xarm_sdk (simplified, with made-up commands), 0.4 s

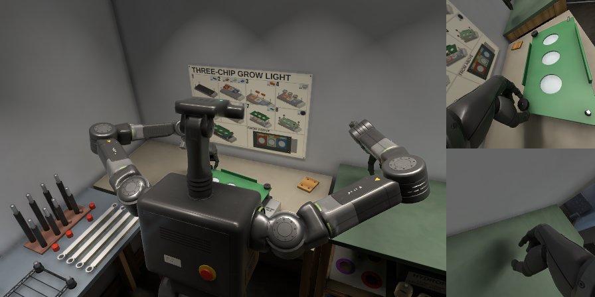R 596 -452 153, 0 0 -100, 48 -88 0, 20, tips 15 22 124, 15 72 126, 6 43 74, -10 40 66, -21 39 60. L 501 219 99, -1 0 -100, -41 91 0, 19, tips 15 -23 125, 15 -71 126, 6 -44 70, -10 -42 62, -22 -40 56. Base. Camera -460 -323 896, 76 37 -54, 39 -92 -7
right.set_servo_cartesian([596.2, -451.6, 152.7, -179.8, 0.1, 28.4])
right.set_gripper_position(177)
right.move_thumb(15.0, 22.3, 124.4)
right.move_index(15.1, 71.5, 125.8)
right.move_middle(6.1, 43.0, 73.9)
right.move_ring(-9.7, 40.2, 66.0)
right.move_little(-21.1, 38.7, 59.8)
left.set_servo_cartesian([500.7, 219.3, 98.9, 179.7, -0.4, -155.6])
left.set_gripper_position(168)
left.move_thumb(14.9, -23.3, 124.5)
left.move_index(15.3, -70.8, 125.6)
left.move_middle(6.5, -43.8, 70.2)
left.move_ring(-9.7, -42.1, 62.1)
left.move_little(-21.6, -40.2, 56.3)
base.move(0.0, 0.0, 0.0)

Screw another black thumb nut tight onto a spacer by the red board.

right.set_servo_cartesian([596.5, -451.9, 152.3, -179.7, 0.1, 28.4])
right.set_gripper_position(176)
right.move_thumb(14.3, 22.1, 124.4)
right.move_index(14.9, 71.0, 125.8)
right.move_middle(5.9, 43.4, 73.6)
right.move_ring(-9.8, 40.4, 65.5)
right.move_little(-20.8, 38.7, 59.9)
left.set_servo_cartesian([500.9, 219.1, 98.7, 179.5, -0.1, -122.9])
left.set_gripper_position(165)
left.move_thumb(14.5, -23.0, 124.4)
left.move_index(15.2, -70.0, 125.6)
left.move_middle(6.5, -43.8, 73.5)
left.move_ring(-9.8, -42.1, 63.8)
left.move_little(-21.6, -40.2, 58.4)
base.move(0.1, 0.0, 0.0)
